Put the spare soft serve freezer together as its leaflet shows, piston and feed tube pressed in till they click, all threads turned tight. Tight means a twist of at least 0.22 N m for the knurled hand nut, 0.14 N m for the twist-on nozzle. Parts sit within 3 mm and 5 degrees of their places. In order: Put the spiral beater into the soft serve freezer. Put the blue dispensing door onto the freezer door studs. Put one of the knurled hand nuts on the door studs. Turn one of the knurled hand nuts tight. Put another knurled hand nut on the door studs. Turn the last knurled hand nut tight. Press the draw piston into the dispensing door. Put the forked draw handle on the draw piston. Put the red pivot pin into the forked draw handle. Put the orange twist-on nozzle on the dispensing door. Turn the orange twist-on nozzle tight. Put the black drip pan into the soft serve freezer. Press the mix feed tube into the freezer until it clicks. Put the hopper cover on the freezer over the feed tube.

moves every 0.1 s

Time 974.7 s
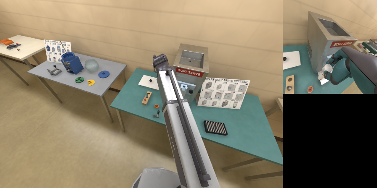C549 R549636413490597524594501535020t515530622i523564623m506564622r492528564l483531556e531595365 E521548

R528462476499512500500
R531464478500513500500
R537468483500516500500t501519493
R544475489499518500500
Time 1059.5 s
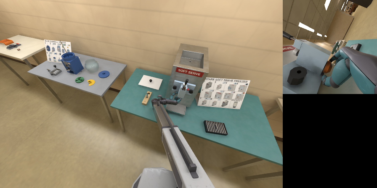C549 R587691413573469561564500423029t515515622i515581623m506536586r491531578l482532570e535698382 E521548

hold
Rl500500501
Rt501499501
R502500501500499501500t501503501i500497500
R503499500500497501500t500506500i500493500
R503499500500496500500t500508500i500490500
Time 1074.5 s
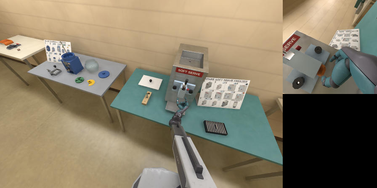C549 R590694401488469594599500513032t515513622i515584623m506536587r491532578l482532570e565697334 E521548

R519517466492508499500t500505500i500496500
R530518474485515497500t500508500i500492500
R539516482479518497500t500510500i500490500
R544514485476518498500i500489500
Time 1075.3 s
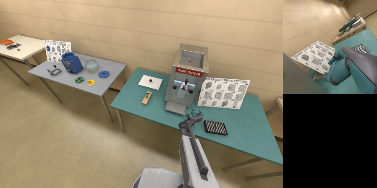C549 R623708382526525593597492476013t515525622i515569623m506536586r491532578l482532570e576688323 E521548

R544510470478509506500t501508498i501493499m500499499r500499498l500500499
R544510468479507507500t500501500i500499500m500500501r500499500l500500501
R541509467481505508500t500505499i500496500m501500500l500500501
R539509465482503508500t501513496i501488497m500499497r500499497l501500498
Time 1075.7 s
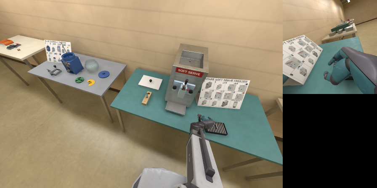C549 R641713368529553580595493470007t515530621i515566623m507536587r491531578l482532570e589679317 E521548

R539509463483500509500t500499500i500502500m500501500r500501500l500501501
R539510462485497509500i500505501m500500501r500501500
R538511463488494508500i499508502
R537512465490492506500t500496501m500500501
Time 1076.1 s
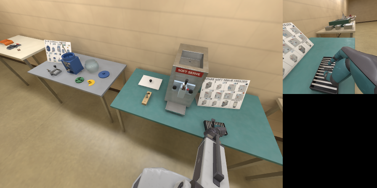C549 R657719352517570569597500476009t515528621i515568623m507536587r491532578l481533571e605674306 E521548

R532512472493492503500l501500500
R525512481496493501500
R514508490
R505503497
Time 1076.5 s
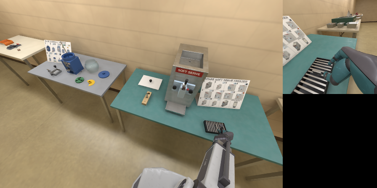C549 R665722345510573567599501484011t515527622i515568623m506536587r492532578l482532570e616675299 E521548

R501500500499500500500
hold
hold
R500501501
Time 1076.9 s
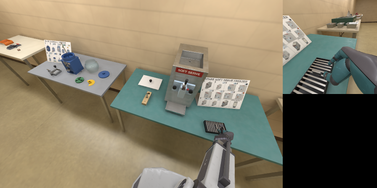C549 R665722344510574567599500484011t515527622i515568623m506536587r492532578l482532570e616675298 E521548

hold
hold
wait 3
R499501501
hold
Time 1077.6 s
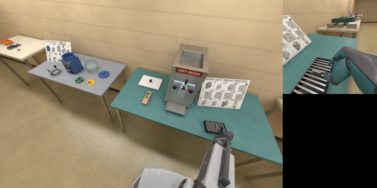C549 R665723345510574567599500484011t515527622i515568623m506536587r492532578l482532570e616675299 E521548

hold
hold
R500506509i500498500
R499512519499500500500t501507498i501491498m500500499r500499498l500500499
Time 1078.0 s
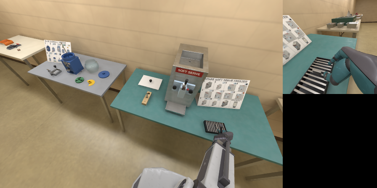C549 R665723346510574567599500484010t515527622i515568623m506536587r492532578l482532570e616676300 E521548

R499517525t500501500i500498500m499500500r500499500l500500501
R499518526t500503500i500497500m500500499l501500500
R500517522t501511497i502489498m500499497r500499497l501499498
R501514515t502522492i504477493m501498496r500499496l502499496
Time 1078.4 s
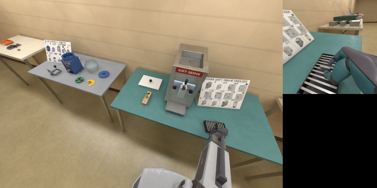C549 R664731356511574566599500484001t516533621i516560622m506536586r492531578l482532570e617683309 E521548

R501508508t499496501i499506501m500500501r500501500l500500501
Ri498513502
Rt498488504i497515502
Rt499493502i499505500
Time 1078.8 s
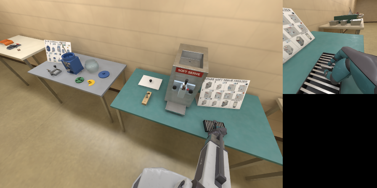C549 R665732358510574566599500484004t516532621i515567623m506536586r492532578l482532570e617684311 E521548

Rt498499502i500498500
Rt499505500i501496499
Ri500498500
Ri500499500
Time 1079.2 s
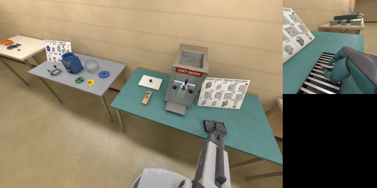C549 R664733357510574566599500484003t515532622i516565622m506536586r492532578l482532570e617684311 E521548

Rt500500499
Ri500498500
Ri501496499
Rt500509497i501491498m500500499r500499499l501500499
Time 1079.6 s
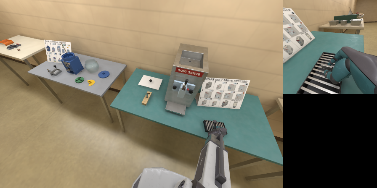C549 R665733357510574566599500484002t515532622i516563622m506536586r492532578l482532570e617684311 E521548

Rt502519493i503482495m500498496r500499496l501500497
Rt503527488i504474491l502499496
Rm500498496r500499496l502499496
Rm500498496r500499496l502500496
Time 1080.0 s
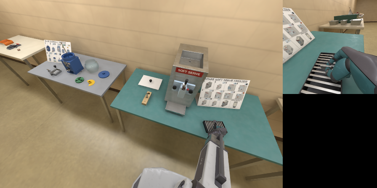C549 R664733357510574566599500484000t516541619i521556621m506534582r492531574l483531565e617684311 E521548

Rt502521491i500479491m500499496r500499496l501499496
Rm501499496r500499496l501499496
Ri500478490m501499496r500499496l500499496
Rt505519491i503477490m501499496r500499496
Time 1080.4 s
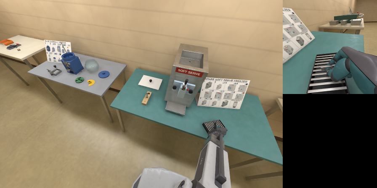C549 R664733357510574566599500484000t514542619i518557621m507534579r492529569l483530560e617684311 E521548

Rt506519491m500499496r500499496
R500499501m500499496r500499496l501501498
R500488501m500499496r500500496
R499476502m500499496
R492469503499500500500m500499496r500500497l500501499
